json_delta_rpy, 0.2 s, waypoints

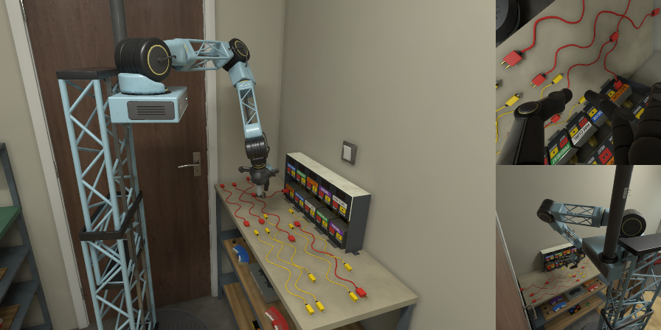R 512 209 140, 22 41 -89, 39 80 46, 21, tips 0 -23 176, 30 125 157, 0 21 178, -30 125 156. Base. Camera 285 -1076 737, 11 94 -34, 99 -11 2

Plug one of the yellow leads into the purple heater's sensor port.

{"arm": {"position": {"x": 5.2, "y": -17.4, "z": 0.7}, "rotation": {"roll": -2.4, "pitch": -2.9, "yaw": 13.1}, "grip": 0.13, "thumb": {"thumb_x": 0.0, "thumb_y": -0.5, "thumb_z": 0.2}, "index": {"index_x": 0.0, "index_y": 0.5, "index_z": 0.0}, "middle": {"middle_x": 0.0, "middle_y": -0.4, "middle_z": 0.1}, "ring": {"ring_x": 0.0, "ring_y": -0.7, "ring_z": 0.2}}, "base": {"forward": 0.2, "left": 0.0, "turn_left": 0.0}}
